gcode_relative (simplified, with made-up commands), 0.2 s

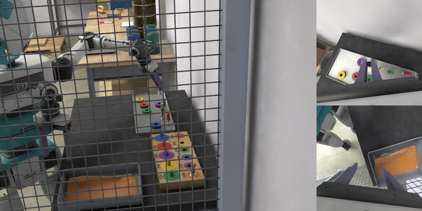R 420 -25 988, 0 0 -100, 88 47 0, 90. L 192 715 993, 9 45 -89, 98 -20 0, 14. Base. Camera 1691 -635 1756, -69 61 -40, 68 73 -5

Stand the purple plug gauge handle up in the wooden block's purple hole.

T2 G91 G1 X33.9 Y-21.4 Z-0.2 A0.2 B0.2 C-4.4 S0.2
